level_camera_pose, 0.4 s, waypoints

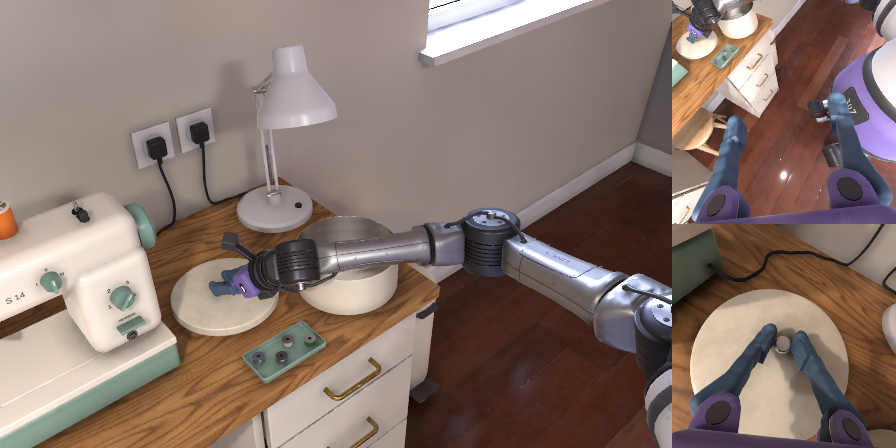R -216 778 882, -70 57 42, 51 0 86, 20. L 55 540 275, 22 63 75, 98 -14 -16, 100. Camera 1566, -1 59 81, 100 1 0
R446695471430557542551500586020 L514635319522563575598486484100

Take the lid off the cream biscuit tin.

R446695471430557542551500586046
